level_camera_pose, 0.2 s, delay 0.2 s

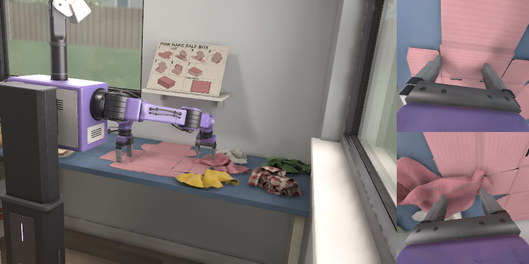R 81 582 1739, 7 97 25, -97 0 26, 76. L -345 614 1719, 1 100 0, 33 0 95, 94. Base. Camera 629, 2 25 97, 100 -7 0
R520645685507597525403500526076 L414654680501600500533500595094 B500500500

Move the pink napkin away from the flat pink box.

R510650686506597525403500526076 L413657680501600499533500594094
